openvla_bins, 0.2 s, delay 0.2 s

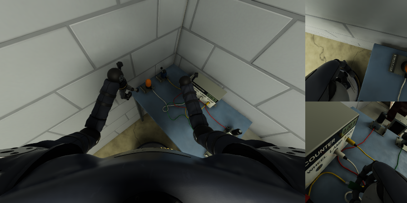R 274 -21 792, -2 18 98, 70 70 -11, 3, tips 18 34 106, 19 59 107, 6 45 63, -10 43 56, -22 42 51. L -121 -52 682, 67 25 69, 74 -31 -60, 37, tips 15 -11 113, 15 -83 115, 7 -44 74, -10 -40 66, -21 -39 59. Base. Head 0 62. Camera 744, 0 -47 -88

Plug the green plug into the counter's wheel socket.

129 128 131 127 128 132 0 128 128 128 128 128 128 128 128 128 128 128 128 128 128 128 128 128 128 128 128 128 99 128 128 128 128 128 128 128 128 128 128 128 128 128 128 128 128 128 128 128 128
